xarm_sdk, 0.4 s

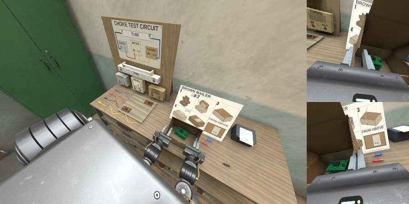R 500 -3 110, 99 12 -10, 12 -99 0, 2. L 462 188 111, 99 9 -11, 9 -100 0, 28. Base. Camera 113 49 751, 55 43 -72, 62 -79 0
right.set_servo_cartesian([500.3, -3.3, 110.4, -180.0, -84.4, 7.1])
right.set_gripper_position(16)
left.set_servo_cartesian([461.8, 187.7, 111.3, -177.6, -83.5, 2.7])
left.set_gripper_position(217)
base.move(0.0, 0.0, 0.0)

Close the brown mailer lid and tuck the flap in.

right.set_servo_cartesian([500.5, -3.1, 106.2, -181.5, -83.0, 8.5])
right.set_gripper_position(0)
left.set_servo_cartesian([425.4, 210.0, 126.9, -176.7, -78.2, -8.0])
left.set_gripper_position(234)
